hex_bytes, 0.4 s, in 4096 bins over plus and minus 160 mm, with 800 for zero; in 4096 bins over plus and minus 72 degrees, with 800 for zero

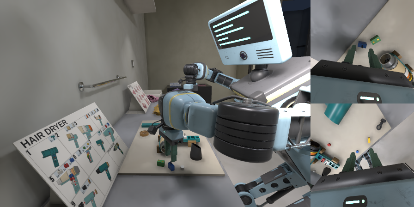R 219 242 994, -1 100 0, 59 1 80, 41. L 43 349 556, -1 100 0, -41 -1 91, 38. Base. Camera 424, -1 23 97, 100 5 0

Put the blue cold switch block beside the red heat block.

800800800800800800A0B7FE7FF95B800800800A7B800800800
